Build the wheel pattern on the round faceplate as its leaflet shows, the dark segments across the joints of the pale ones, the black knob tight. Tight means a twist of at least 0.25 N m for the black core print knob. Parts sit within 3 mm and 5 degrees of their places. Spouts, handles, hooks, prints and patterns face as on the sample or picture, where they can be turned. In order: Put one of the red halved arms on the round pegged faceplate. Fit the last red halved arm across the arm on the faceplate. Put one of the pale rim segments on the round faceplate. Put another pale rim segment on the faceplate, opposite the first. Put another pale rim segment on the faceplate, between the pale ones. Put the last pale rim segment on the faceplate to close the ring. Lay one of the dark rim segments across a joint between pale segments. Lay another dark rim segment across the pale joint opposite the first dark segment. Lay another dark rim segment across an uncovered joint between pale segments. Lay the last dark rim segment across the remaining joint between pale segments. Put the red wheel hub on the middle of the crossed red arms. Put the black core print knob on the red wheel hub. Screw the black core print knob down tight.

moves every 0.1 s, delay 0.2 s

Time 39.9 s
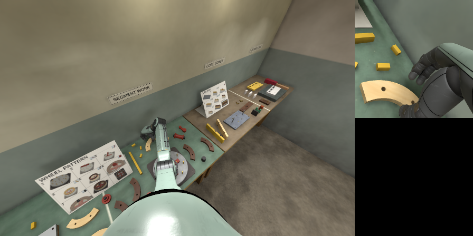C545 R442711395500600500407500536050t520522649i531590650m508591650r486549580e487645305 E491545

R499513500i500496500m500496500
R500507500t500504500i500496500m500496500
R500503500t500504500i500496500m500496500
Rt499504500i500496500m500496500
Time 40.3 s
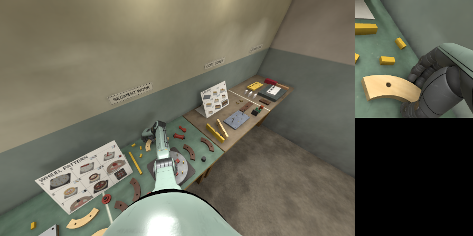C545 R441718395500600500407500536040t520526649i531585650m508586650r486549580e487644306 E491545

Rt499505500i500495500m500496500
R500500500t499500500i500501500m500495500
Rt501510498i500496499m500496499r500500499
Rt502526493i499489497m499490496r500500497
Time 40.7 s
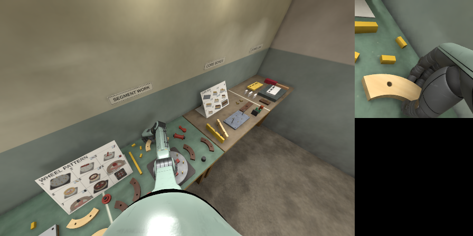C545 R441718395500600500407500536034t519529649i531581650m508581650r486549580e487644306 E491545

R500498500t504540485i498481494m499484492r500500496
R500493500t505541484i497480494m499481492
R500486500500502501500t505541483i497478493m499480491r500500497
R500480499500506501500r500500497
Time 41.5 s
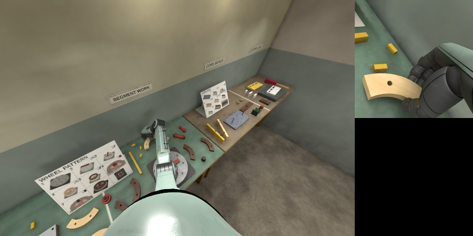C545 R442706395500600501414499550030t520532648i531581650m508581649r486549573e488649299 E491545

R519476488499518500500r500501497
R527487484499519499500
R531496481500519499500
R532499480500519500500r500501498
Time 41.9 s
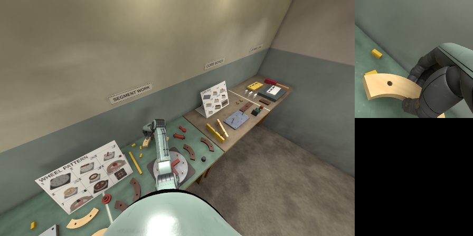C545 R452695388500600501434499575030t520532648i531581650m508581649r486551569e490657288 E491545

R532499481499519500500
R532499481499518499500
R532499481499518499500
R532499481499519499500
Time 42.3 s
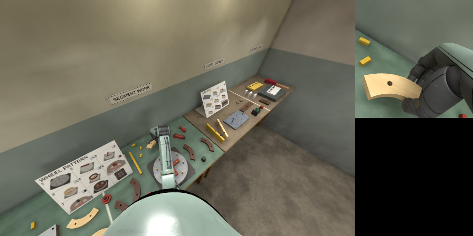C545 R466694379500600501459499591030t520532648i531581650m508581649r486551567e494663274 E491545

R531500481499519499500
R531500480500519499500
R532499480500519499500
R532499481499518499500
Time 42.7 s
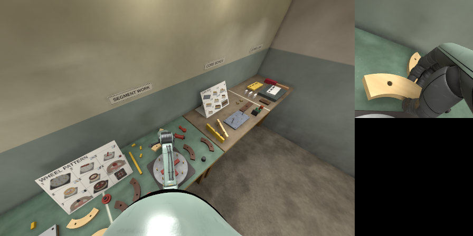C545 R479694371500600501487499599030t520532648i531581650m508581649r486551567e497666262 E491545

R532502481499518500500
R531505482499519500500
R524509485499517499500
R514514492499512499500
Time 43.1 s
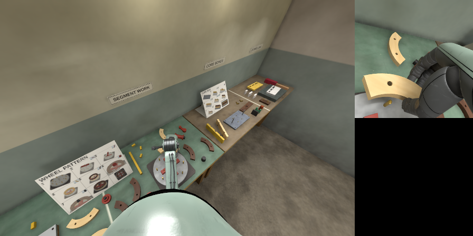C545 R492694363499600501513500599030t520532648i531581650m508581649r486551567e499668252 E491545

R506513497500507499500
hold
hold
hold
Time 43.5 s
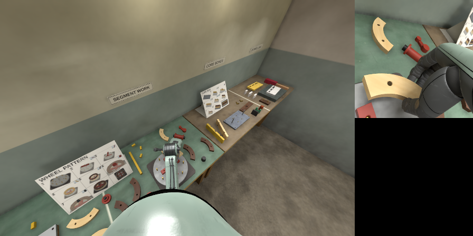C545 R496698361500600500525500597030t520532648i531581650m508581649r486551567e499668249 E491545

hold
R500504500500500501500
R500507500501499502500
R500508499501499502500
R500508499
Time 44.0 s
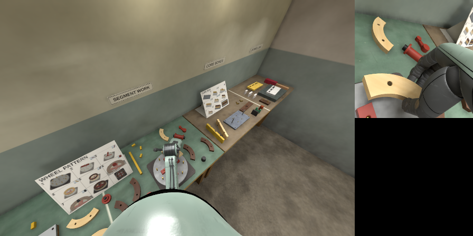C545 R496700361499600501525500597030t520532648i531581650m508581649r486551567e499668248 E491545

R500509500
R500509501
R500510501500500501500
R501510500500500502500
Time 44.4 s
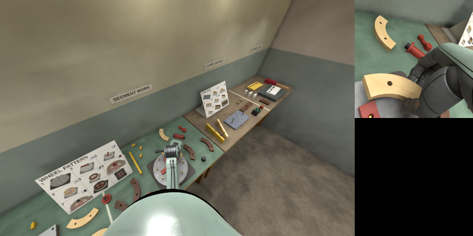C545 R495703361498600501524499597030t520532648i531581650m508581649r486551567e499668247 E491545

R501511500
R500512500
R500514499
R500518499500500499500
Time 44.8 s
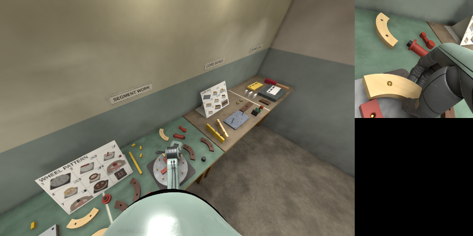C545 R496707361496600501524500597030t520532648i531581650m508581649r486551567e499668246 E491545

R500514500
hold
hold
R500506500t502522494i499489497m500490497
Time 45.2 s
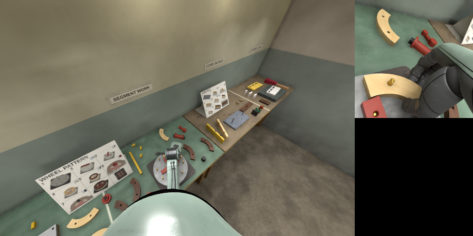C545 R495710362497600502524499597030t520532648i531581650m508581649r486551567e499668246 E491545

R500504500t500499500i500499500m500499500
R500502500i500501500m500501500
R499499500
R499493500t500501500i500501500m500501500
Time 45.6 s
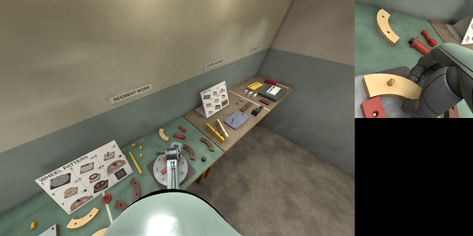C545 R495710361497600501524500597034t520529649i531582650m508582649r486551567e499668245 E491545

R499485500500501500500t500500499i500501500m500501500
R499475503500504501500t500496500i500505500m500504500r500500501
R496470508501508502500t500491500i500509500m500509500r500498506
R488476522501512502500t500489500i500511500m500512500r500497508
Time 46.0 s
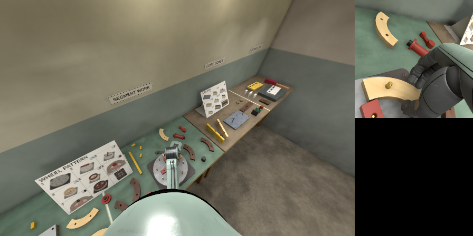C545 R495702362496600502528499596038t520528648i531585650m508585649r486551568e499668248 E491545

R479486536501516503500t500492500r500497508
R475494544502517503500i500503500m500504500r500499506
R474499545503517503500r500500504
R474500544503518503500m500499500r500500503
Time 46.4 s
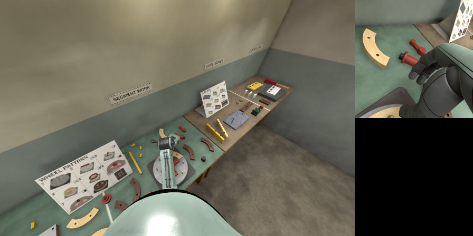C545 R487696376493600505548499588057t519518648i531594650m508595649r486548577e495666263 E491545

R474499544503518503500
R474499544504517503500
R475501542504516502500
R479507535503515502500
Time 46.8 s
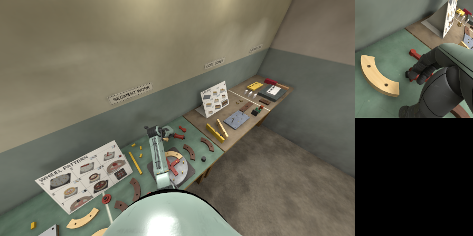C545 R476696396490599512570498572057t519518648i531594650m508594649r486548579e487658284 E491545

R483512529503513502500
R486516523504512501500
R492519513503510501500
R497520504502507501500
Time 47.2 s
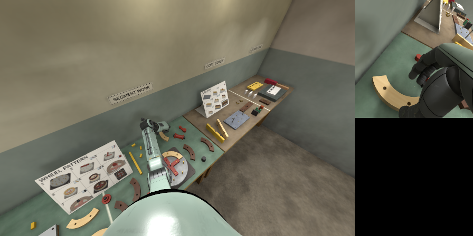C545 R467701410491598518584497555057t520518648i531594650m508594649r486548579e479648298 E491545

R500513500
R500504500501501500500
hold
hold
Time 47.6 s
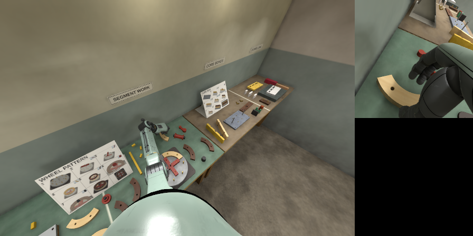C545 R467706411492597521587497549057t520518648i531594650m508594649r486548579e477646300 E491545

R501509501t500502500i500498500m500499500
R502519502t500505500i500495500m500496500
R502522502i500495500
R502520501t500504500i500495500m500496500
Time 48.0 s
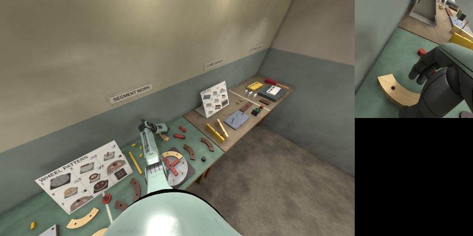C545 R467710412492597521587497549054t520519648i531592650m508593649r486548579e477646301 E491545

R502516500t500504500i500495500m500496500
R501511500i500495500m500496500
R501505500t500503500i500495500m500496500
R500502500t500503500i500495500m500496500
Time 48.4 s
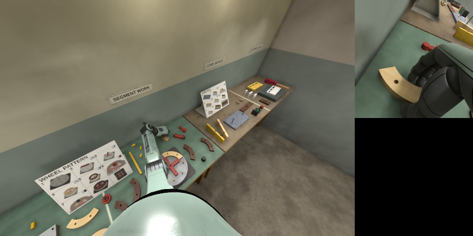C545 R468718412492597521587497549042t520525648i531585650m508587649r486548579e477644303 E491545

R500501500t500504500i500499500m500496501
Ri500501500m500496501
Rt499500500m500496500
Rt500498500m500495500
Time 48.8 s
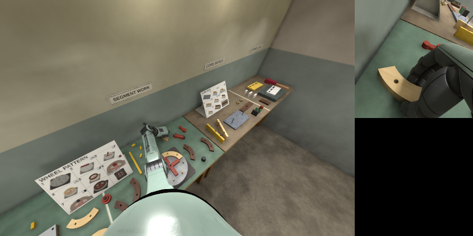C545 R468718412492597521587496549037t520527649i531584650m508583650r486548579e477644303 E491545

Rt501514497i499492498m500493497r500500499
Rt503531491i498484496m499487495r500500497
R500500500t504544484i498478494m499482492r500500496
R500496500t504541485i498481494
R500491500t503534488i498483495m499484494r500500497
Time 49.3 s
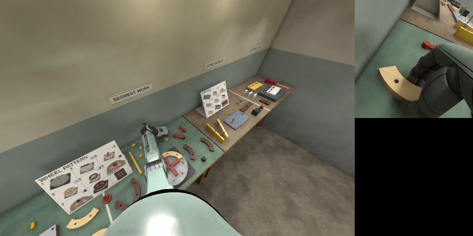C545 R468718412492597521587497549032t520530648i530581649m508581649r486548578e477644303 E491545

R501483499t503528491i498486496m499486495r500500497
R504476496500499500500r500500497
R511477488500498501500t503530491i499485496r500501497
R517482482500498501500t503535488i498483495m500484494r500501497
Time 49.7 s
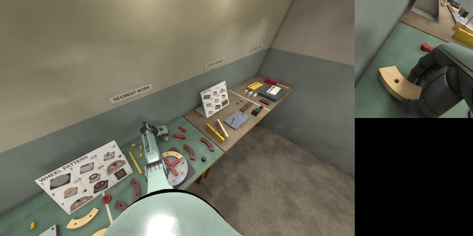C545 R468713412492597521587497549032t520530648i530581650m508581649r486548574e478647300 E491545

R522486478500498501500t504538486i498481494m500482493r500501497
R527490473499497501500t504540485i498480494m499481492r500501497
R533494467499497501500
R536495465r500501498
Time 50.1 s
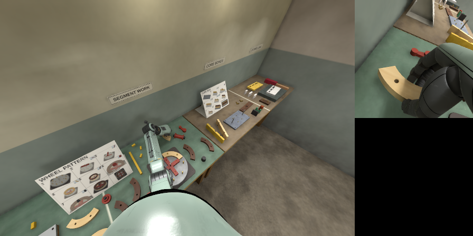C545 R476705403489597521585498552032t520530648i530581650m509581649r486549570e485656288 E491545

R536494466
R536493468500501499500r500502499
R537493469500502498500
R537492469500502498500
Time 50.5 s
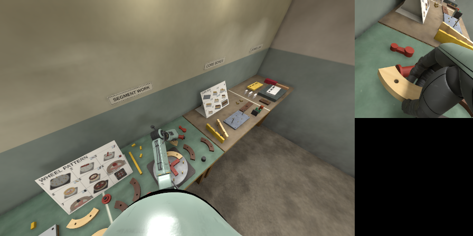C545 R491702388488597520584499554032t519530648i531581650m508581649r486550568e493663272 E491545

R537491469500503498500
R537490469500503497500
R537490469
R537490469499500498500
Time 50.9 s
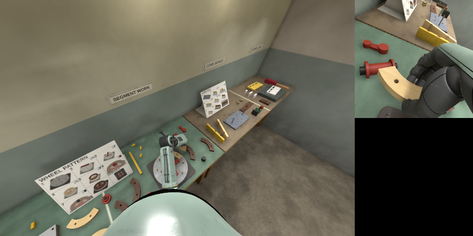C545 R510697372492597521586496551032t519530648i531581650m508581649r486552567e498667258 E491545

R537490470500498499500
R537489470500496500500
R535489471500496500500
R527492477500496500500
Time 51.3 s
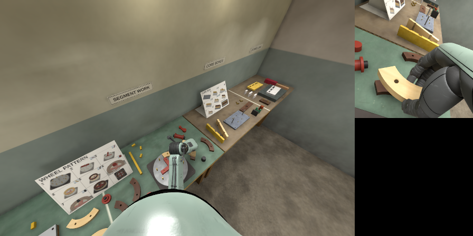C545 R525693360493597521585495553032t519530648i531581650m508581649r486552567e500668246 E491545

R517495485500497500500
R508497494
R502500499
R500500500
